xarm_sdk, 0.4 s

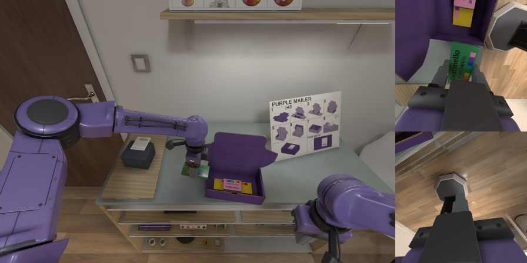R 338 -211 972, 0 0 -100, 0 -100 0, 0. L 509 125 937, 0 1 -100, -100 -5 0, 55. Base. Head 14 41. Camera 132 20 1466, 74 19 -65, 24 -97 0
right.set_servo_cartesian([338.5, -210.8, 972.1, -179.8, 0.0, 0.0])
right.set_gripper_position(0)
left.set_servo_cartesian([509.5, 125.3, 937.1, 180.0, 0.6, -87.2])
left.set_gripper_position(494)
base.move(0.0, 0.0, 0.0)
head.move(14.1, 40.5)

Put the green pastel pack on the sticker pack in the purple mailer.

right.set_servo_cartesian([338.3, -210.6, 972.1, -179.8, 0.1, 0.0])
right.set_gripper_position(1)
left.set_servo_cartesian([527.4, 1.7, 923.8, 180.1, 0.1, -85.1])
left.set_gripper_position(468)
base.move(0.2, 0.0, 0.0)
